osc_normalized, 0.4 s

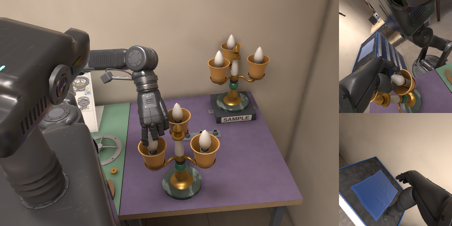R 337 -518 511, 0 0 -100, 100 0 0, 96, tips 15 -12 123, 21 106 124, 4 106 125, -13 107 122, -28 104 102. L 211 262 265, 0 1 -100, 18 98 1, 4, tips 1 -34 124, 30 -61 125, 6 -45 69, -10 -42 62, -21 -41 55. Base. Camera 91 -308 811, 24 74 -62, 93 -37 -8

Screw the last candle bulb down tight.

[0.000, 0.000, 0.000, 0.000, 0.000, 0.000, -1.00, 0.000, 0.000, 0.000, 0.000, 0.000, 0.000, 0.000, 0.000, 0.000, 0.000, 0.000, 0.000, 0.000, 0.000, 0.000, 0.000, 0.000, 0.000, 0.000, 0.000, 0.000, 0.71, -0.013, 0.103, 0.008, 0.006, -0.096, 0.013, 0.000, 0.000, 0.000, 0.000, 0.000, 0.000, 0.000, 0.000, 0.000, 0.000, 0.000, 0.000]
